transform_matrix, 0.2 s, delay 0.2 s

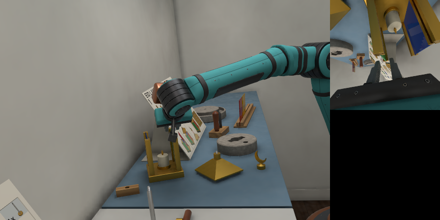R 570 539 156, 54 -60 -59, 74 67 0, 26. Camera -48 1392 445, 58 -78 -21, -81 -57 -13
matrix: -0.397 0.739 0.544 0.570 0.432 0.674 -0.599 0.539 -0.810 -0.003 -0.587 0.156; gripper: 0.026

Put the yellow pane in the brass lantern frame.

matrix: -0.369 0.783 0.501 0.571 0.458 0.623 -0.635 0.452 -0.809 -0.005 -0.588 0.198; gripper: 0.029
